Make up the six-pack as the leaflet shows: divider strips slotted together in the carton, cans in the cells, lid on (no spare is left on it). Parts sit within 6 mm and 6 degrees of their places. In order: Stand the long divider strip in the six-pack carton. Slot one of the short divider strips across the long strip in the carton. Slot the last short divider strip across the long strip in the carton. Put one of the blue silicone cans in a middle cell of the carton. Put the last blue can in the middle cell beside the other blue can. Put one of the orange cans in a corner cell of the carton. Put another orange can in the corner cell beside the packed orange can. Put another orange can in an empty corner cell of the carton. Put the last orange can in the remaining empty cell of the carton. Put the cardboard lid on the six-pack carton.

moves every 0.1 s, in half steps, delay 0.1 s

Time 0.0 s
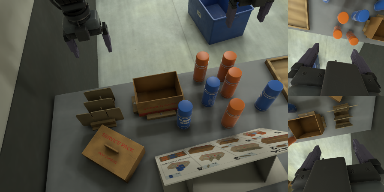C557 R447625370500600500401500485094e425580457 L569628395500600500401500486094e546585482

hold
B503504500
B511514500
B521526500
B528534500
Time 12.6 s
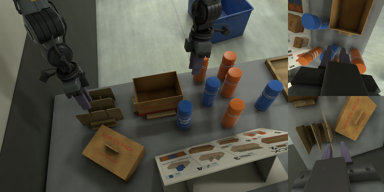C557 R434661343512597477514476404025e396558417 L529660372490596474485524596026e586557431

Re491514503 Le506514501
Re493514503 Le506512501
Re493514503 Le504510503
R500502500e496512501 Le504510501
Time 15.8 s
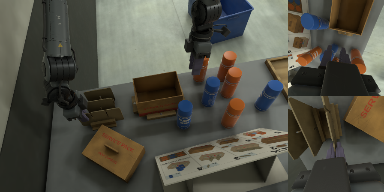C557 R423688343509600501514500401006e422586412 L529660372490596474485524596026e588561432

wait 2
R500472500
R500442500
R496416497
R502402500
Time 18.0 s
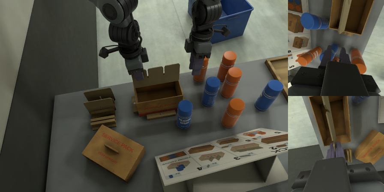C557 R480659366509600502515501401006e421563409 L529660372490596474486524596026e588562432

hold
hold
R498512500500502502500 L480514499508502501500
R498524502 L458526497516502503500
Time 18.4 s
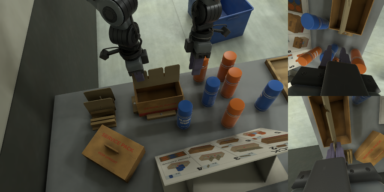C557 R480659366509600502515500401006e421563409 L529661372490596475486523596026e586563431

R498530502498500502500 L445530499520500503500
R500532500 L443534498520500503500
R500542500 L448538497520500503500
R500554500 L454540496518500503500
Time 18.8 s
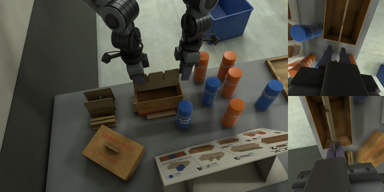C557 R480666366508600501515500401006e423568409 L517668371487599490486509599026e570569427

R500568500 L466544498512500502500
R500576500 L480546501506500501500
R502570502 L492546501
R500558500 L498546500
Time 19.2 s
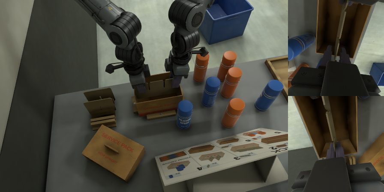C557 R480682367508600501515500401006e427577409 L510678371486599498486500599026e559577427

R500540498 L500544498500500500500
R500526500e512510502 L498538500
R500512500 L500522500
R500504500 L500508500
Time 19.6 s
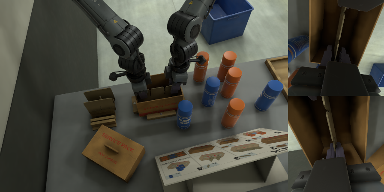C557 R480689366508600501515499401006e429581410 L510687371486599498486500599026e555582428

hold
L500500500500500500474
hold
hold
hold
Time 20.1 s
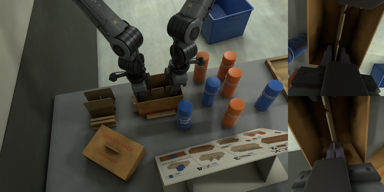C557 R480689366508600501515499401006e429581410 L510687371486599498486500599026e555583428

hold
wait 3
R500502500500500500516
hold
hold
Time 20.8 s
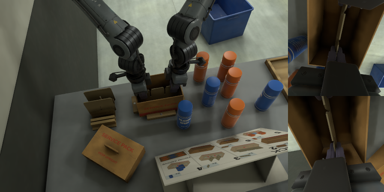C557 R480689366508600501515499401006e429581410 L510687371486599498486500599006e555582428

hold
R500502502
hold
R500486500
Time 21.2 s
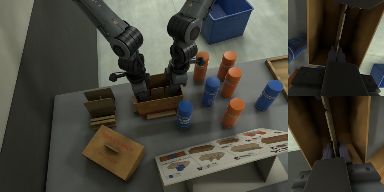C557 R480690367508600501515499401022e429581410 L510687371486599498486500599006e555582428

R500460500
R496430499
R492408499500500502500
R467418502501500504504
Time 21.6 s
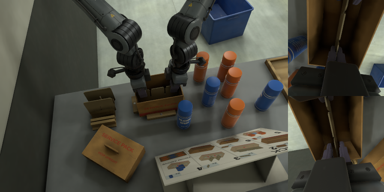C557 R479676367508600500515499401022e424572409 L510687371486599498486500599006e555582428

R430450506501500506500
R401482511500500510500e433474513
R390500511500500512500e436480515
R392508512500500510500e436488519
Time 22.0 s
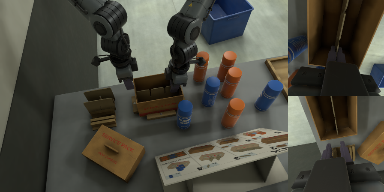C557 R460669369501600500515500401026e410566411 L510687371486599498486500599006e555582428

R392510512498500510500e435494521
R411516509499500508500e453498516
R444526505499500506500 L500500500
R475524504
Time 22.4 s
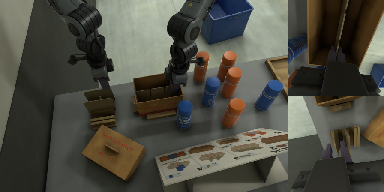C557 R442672370496600499515500401026e399566415 L510687371486599498486500599006e555582428

R491512503
hold
hold
hold
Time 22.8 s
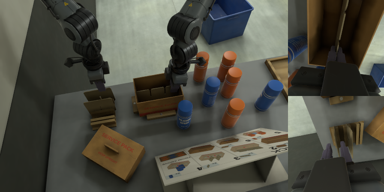C557 R440675371495600499514500401026e399567415 L510687371486599498486500599006e555582428

R500520500502500500500
R500542498
R502554500
R502552500500500500474
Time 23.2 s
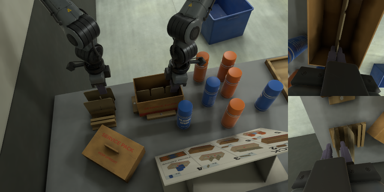C557 R440682371494600500514501401026e402571414 L510687371486599498486500599006e555582428

R500538500
R498522500
R500510498
hold
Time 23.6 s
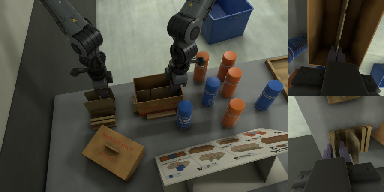C557 R440688371495600500514501401008e404575414 L510687371486599498486500599006e555582428

hold
hold
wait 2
R500474500
R500446500
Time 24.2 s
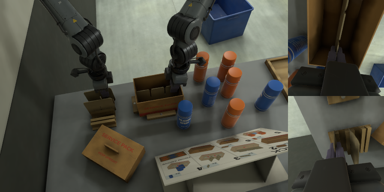C557 R440688371494600500514501401006e403574414 L510687371486599498486500599006e555582428

R498420498e479448504
R498404500
R502396500502498500500
R506400503502492500500
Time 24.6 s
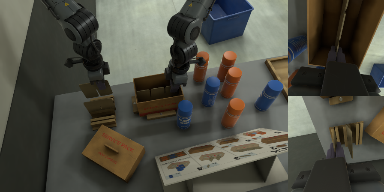C557 R440669371495600499515500401006e397562416 L510687371486599498486500599006e555582428

R520424501500482500500
R532452504500470500500
R538476505500464500500
R536492502500464500500e526482490
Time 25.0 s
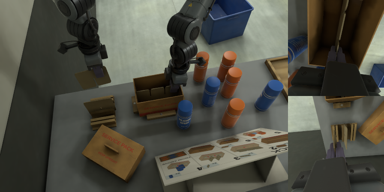C557 R445654371495600498531500405006e398555416 L510687371486599498486500599006e555582428

R536500502500464500500e528490489
R538500503500464500500e524498490
R538500503500464500500e526498490
R536502504500464500500e524496492
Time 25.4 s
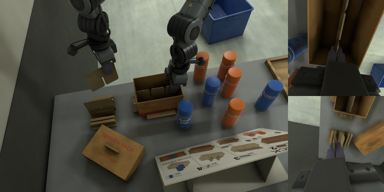C557 R453654372495600497556500417006e404554413 L510687371486599498486500599006e555582428

R538500505500464500500e526492492
R538498503500464498500
R538498503500464498500
R536500504500464500500
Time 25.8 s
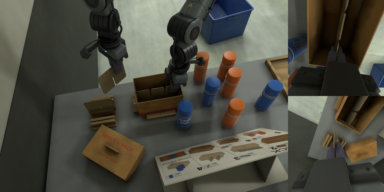C557 R462654372497600496577500436006e410552412 L510687371486599498486500599006e555582428

R536500504500464500500
R536500502500464500500
R536500502500462500500
R538500505500462500500
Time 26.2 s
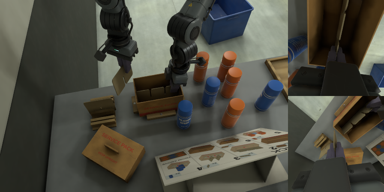C557 R470654373498600495592500461006e416552410 L510687371486599498486500599006e555582428

R538500505498464500500
R538500503498464500500
R536500502500464498500e529490497
R536500502500466498500
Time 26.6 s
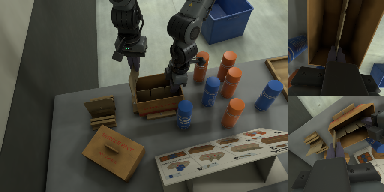C557 R478654374499600494599500488006e422550409 L510687371486599498486500599006e555582428

R536502504500466500500
R532506504500468500500
R520520501500480500500
R508534501500492500500
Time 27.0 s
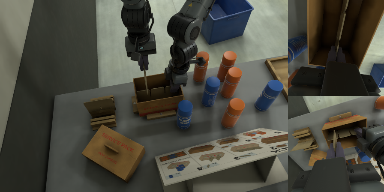C557 R486655374501600495599500513006e428550409 L510687371486599498486500599006e555582428

R502526500
R500508500
hold
hold
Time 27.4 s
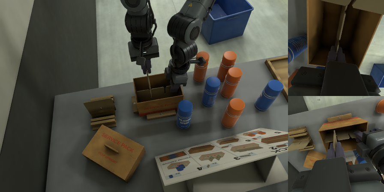C557 R486659374501600495599500515006e429553408 L510687371486599498486500599006e555582428

R500510500
R502522498
R502528500498500500500
R500528500
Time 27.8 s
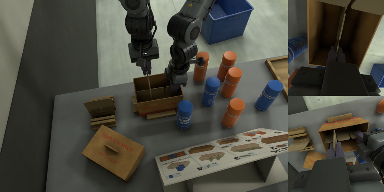C557 R486662374501600495599500515006e430555408 L510687371486599498486500599006e555582428

R498528500
R500530500
R502540500
R500550500
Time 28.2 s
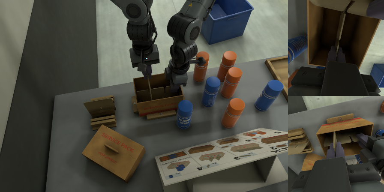C557 R486670374501600494599500515006e431560408 L510687371486599498486500599006e555582428

R498562500
R500568500e525540498
R502560502e522536500
R500546500
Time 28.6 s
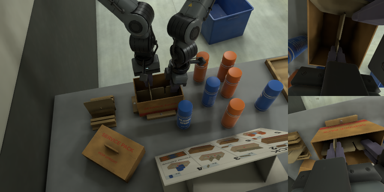C557 R486683374501600494599500515006e435569408 L510687371486599498486500599006e555582428

R498532500
R498522500
R500512500
hold
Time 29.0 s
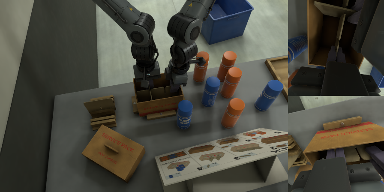C557 R486689374501600494599500515006e436572408 L510687371486599498486500599006e555582428

hold
R500502500500500500516 L500500500500500500516
hold
hold
